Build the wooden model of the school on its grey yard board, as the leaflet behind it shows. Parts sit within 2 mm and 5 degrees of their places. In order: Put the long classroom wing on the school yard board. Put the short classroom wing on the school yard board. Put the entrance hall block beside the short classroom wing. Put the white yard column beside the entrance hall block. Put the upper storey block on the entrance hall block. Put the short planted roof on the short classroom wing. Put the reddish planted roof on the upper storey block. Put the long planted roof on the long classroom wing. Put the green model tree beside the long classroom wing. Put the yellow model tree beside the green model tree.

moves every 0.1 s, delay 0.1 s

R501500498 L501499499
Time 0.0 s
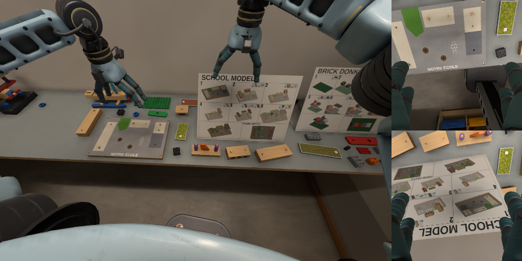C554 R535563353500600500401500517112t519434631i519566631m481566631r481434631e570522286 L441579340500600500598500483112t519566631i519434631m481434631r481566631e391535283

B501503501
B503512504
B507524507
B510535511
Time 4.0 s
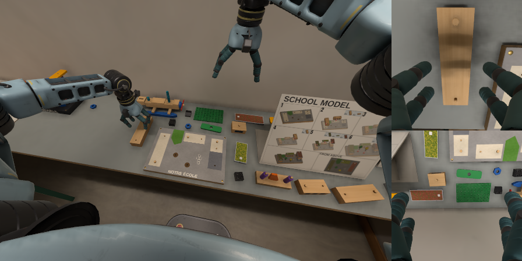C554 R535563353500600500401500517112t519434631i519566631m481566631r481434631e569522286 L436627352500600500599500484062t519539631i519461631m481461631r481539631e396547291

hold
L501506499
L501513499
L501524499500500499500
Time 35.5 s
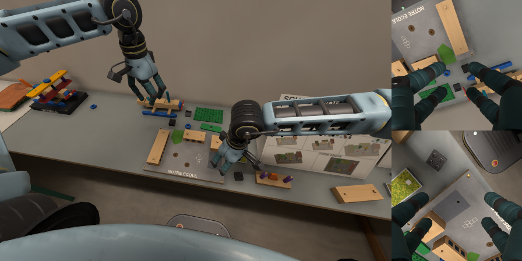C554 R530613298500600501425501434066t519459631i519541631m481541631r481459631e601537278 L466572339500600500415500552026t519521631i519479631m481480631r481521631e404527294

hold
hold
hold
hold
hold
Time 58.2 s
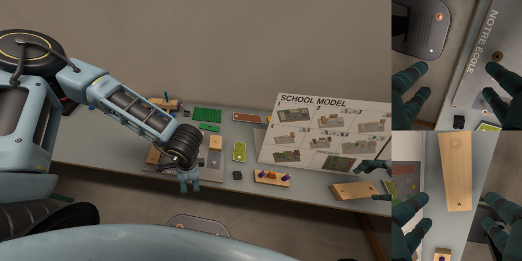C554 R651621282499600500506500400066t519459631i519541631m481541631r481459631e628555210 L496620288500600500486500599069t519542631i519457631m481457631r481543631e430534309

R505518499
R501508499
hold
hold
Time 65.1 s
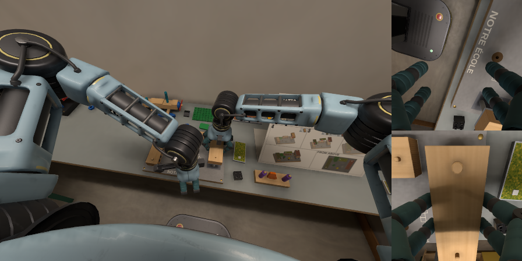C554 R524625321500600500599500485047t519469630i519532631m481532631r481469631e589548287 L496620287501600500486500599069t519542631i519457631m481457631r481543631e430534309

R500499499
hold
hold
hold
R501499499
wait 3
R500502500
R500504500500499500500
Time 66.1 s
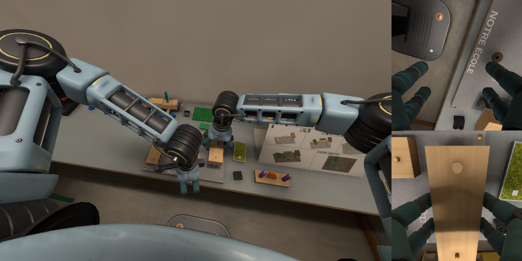C554 R524625321500600500599500485047t519469630i519532631m481532631r481469631e589548287 L496620287501600500486500599069t519542631i519457631m481457631r481543631e430534309

R500505500
R500504500
R500504500
R500503499
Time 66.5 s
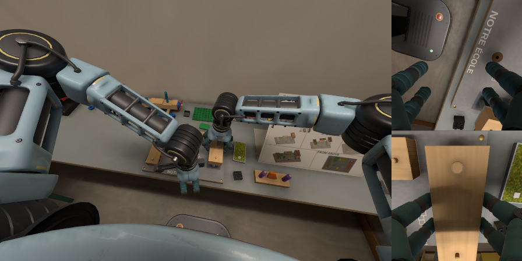C554 R524627322500600500599500485047t519469630i519532631m481532631r481469631e588549287 L496620287501600500486500599069t519542631i519457631m481457631r481543631e430534309

hold
hold
hold
R500501499
R499502499
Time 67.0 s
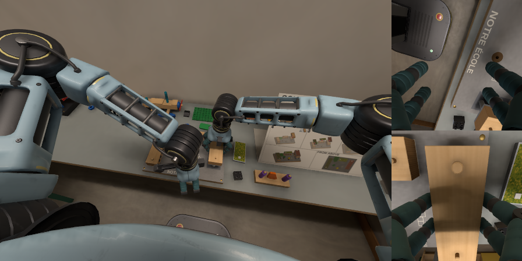C554 R524627322500600500599500485047t519469630i519532631m481532631r481469631e588550287 L496620287501600500486500599069t519542631i519457631m481457631r481543631e430534309

R499503499
R499503499
R500502499
hold
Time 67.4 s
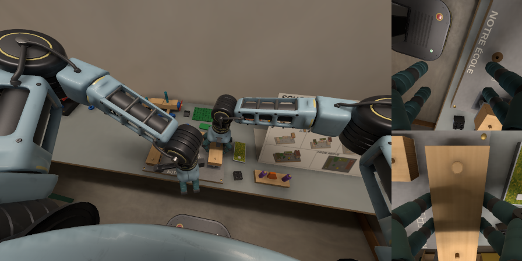C554 R524628322500600500599500485047t519469630i519532631m481532631r481469631e588550287 L496620287501600500486500599069t519542631i519457631m481457631r481543631e430534309

hold
Rt500512498i500479495m500479495r500520495
Rt500501500i500501500m500501500r500501500
Rt500498500i500502500m500502500r500498500
R500501499500500500500t500496500i500504500m500504500r500496500
Rt500494500i500505500m500505500r500494500
Rt500493500i500505500m500506500r500494500
Rt500496500i500503500m500503500r500496500
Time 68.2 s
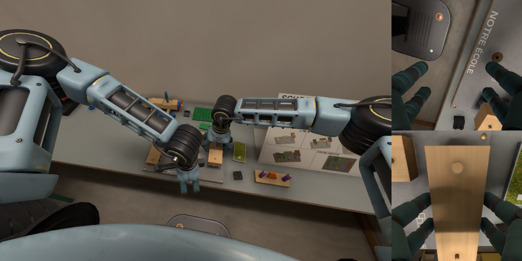C554 R524629322500600500599500485057t519464630i519537631m481537631r481464631e588551287 L496620287501600500486500599069t519542631i519457631m481457631r481543631e430534309

R500499499
Rt500500501
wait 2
R500491499t500498500i500502500m500502500r500498500 L494500503
R501481499 L485500508
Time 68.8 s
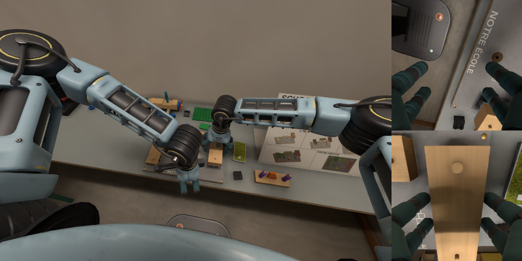C554 R524629322500600500599500485062t519461631i519539631m481539631r481461631e588550287 L496620287501600500486500599069t519542631i519457631m481457631r481543631e430534309

R504463500500501500500 L470499517
R512450500 L456499525
R531450502500503500500 L444499532500500501500e436501470
R552462504500505500500e537480477 L438499535e431510462
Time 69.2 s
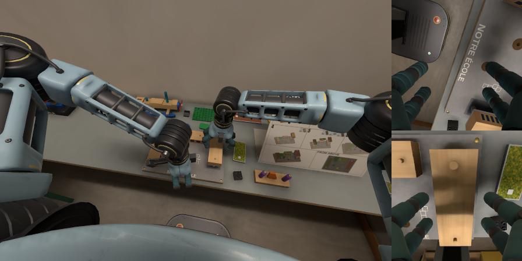C554 R526617322500600500599500485066t519459631i519541631m481541631r481459631e593544285 L486620293501600500486500599069t519542631i519457631m481457631r481543631e414534303

R568485505500506500500 L438499535e435519457
R572507505499506500500 L442500533e442527456
R557533504499505499500 L453501526e459523464
R537550502 L465500519
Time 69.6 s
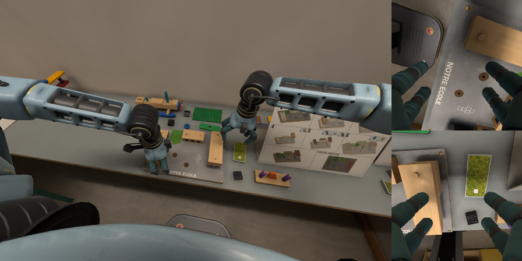C554 R547612324499600500598501478066t519459631i519541631m481541631r481459631e606543276 L467620305501600500486500599069t519542631i519457631m481457631r481543631e394541289

R518550501500502499500 L480500510
R508539499
R503522498 L497500501
R501510498
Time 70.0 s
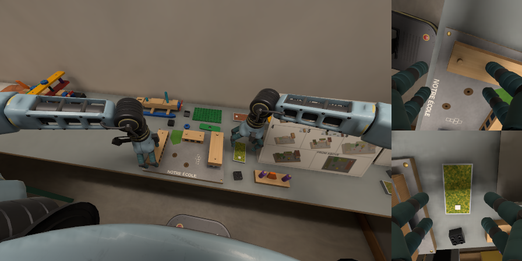C554 R553628325500600499597500476066t519459631i519541631m481541631r481459631e607549275 L460621309500600500486500599069t519542631i519457631m481457631r481543631e391543285

hold
hold
hold
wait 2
L501499499
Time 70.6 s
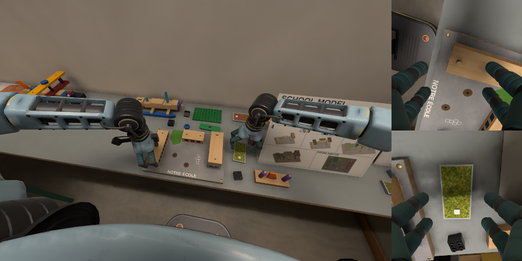C554 R553629325500600500597500476066t519459631i519541631m481541631r481459631e607550275 L460621309500600500486500599069t519542631i519457631m481457631r481543631e391543285

L502499499
hold
hold
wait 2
R500505499
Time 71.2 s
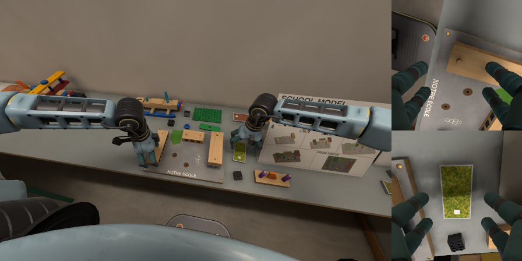C554 R553629325500600500597500476066t519459631i519541631m481541631r481459631e607550275 L460621309500600500486500599069t519542631i519457631m481457631r481543631e391543286

R500513499
R501525499
R501533499t500501500i500498500m500498500r500502500
R500532499t500505500i500492500m500492500r500508500
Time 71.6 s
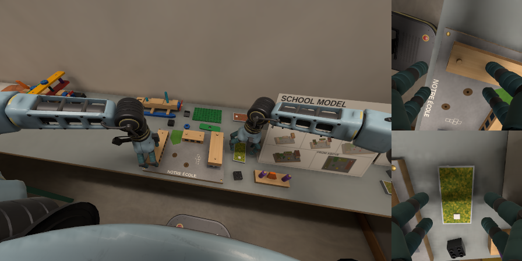C554 R553636325500600499597500476066t519459631i519541631m481541631r481459631e606553276 L460621309500600500486500599069t519542631i519457631m481457631r481543631e391543286

R500526499t500501500i500499500m500499500r500501500
R500515499t500506500i500491500m500491500r500509500
Rt499500500i500502500m500502500r500498500
Rt499500500
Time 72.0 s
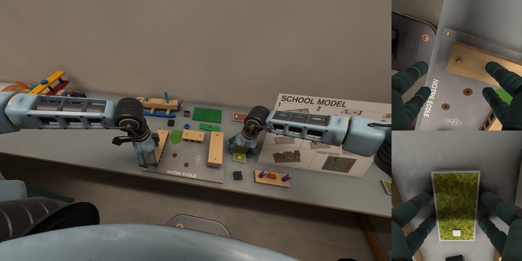C554 R553643325500600500597500476055t519463631i519535631m481535631r481465631e604556277 L460621309500600500486500599069t519542631i519457631m481457631r481543631e391543285

Rt500505500i500495500m500495500r500505500
Rt500509500i500495500m500495500r500505500
Rt501510500
Rt501500500i500499500m500499500r500501500
